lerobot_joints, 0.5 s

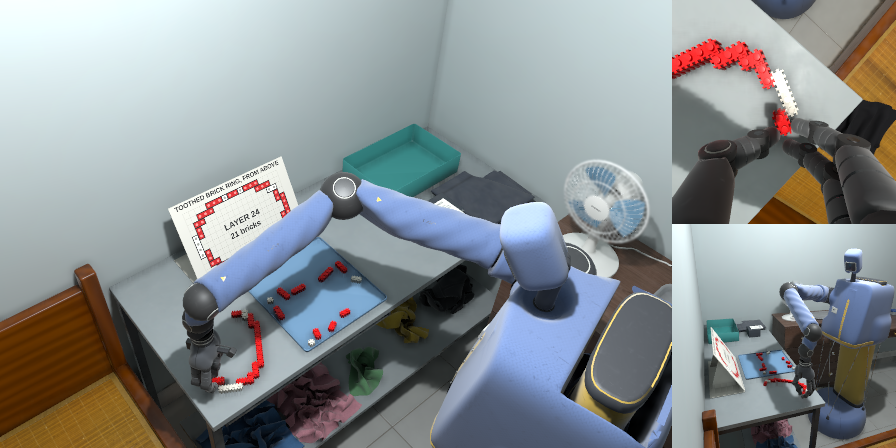R joints 102 -16 -112 69 -71 21 64, 740 339 821, -2 -1 -100, -36 93 0, 8, tips 0 -17 177, 15 18 178, -15 9 177. Torso joints 595. Base. Camera -61 921 2320, 41 -59 -69, -80 -60 3
{"j1.pos": 102.2, "j2.pos": -15.6, "j3.pos": -112.1, "j4.pos": 68.8, "j5.pos": -70.6, "j6.pos": 20.6, "j7.pos": 64.4, "grip.pos": 5, "thumb_x.pos": 0.0, "thumb_y.pos": -16.5, "thumb_z.pos": 176.7, "index_x.pos": 15.2, "index_y.pos": 18.2, "index_z.pos": 178.2, "middle_x.pos": -15.2, "middle_y.pos": 8.8, "middle_z.pos": 177.2, "t1.pos": 595.3, "forward.pos": 0.0, "left.pos": 0.0, "turn_left.pos": 0.0}

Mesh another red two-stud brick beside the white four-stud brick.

{"j1.pos": 101.7, "j2.pos": -15.7, "j3.pos": -112.4, "j4.pos": 68.7, "j5.pos": -70.3, "j6.pos": 20.2, "j7.pos": 64.5, "grip.pos": 0, "thumb_x.pos": 0.0, "thumb_y.pos": -13.9, "thumb_z.pos": 175.9, "index_x.pos": 15.2, "index_y.pos": 14.2, "index_z.pos": 177.0, "middle_x.pos": -15.2, "middle_y.pos": 9.4, "middle_z.pos": 177.4, "t1.pos": 595.3, "forward.pos": 0.0, "left.pos": 0.0, "turn_left.pos": 0.0}
